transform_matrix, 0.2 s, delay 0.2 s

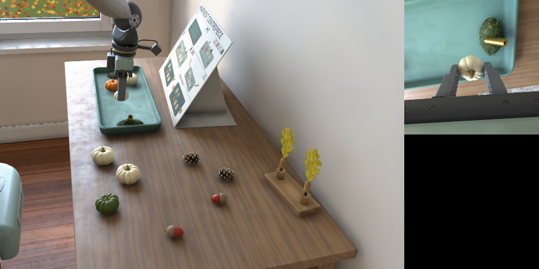R 338 -377 94, 1 11 -99, -99 11 1, 39. Camera -767 -252 635, 81 -28 -52, -29 -96 6
matrix: -0.114 -0.994 0.006 0.338 -0.987 0.114 0.109 -0.377 -0.109 0.006 -0.994 0.094; gripper: 0.039

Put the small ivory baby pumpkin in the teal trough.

matrix: -0.056 -0.998 0.006 0.431 -0.992 0.056 0.110 -0.409 -0.110 0.000 -0.994 0.093; gripper: 0.030
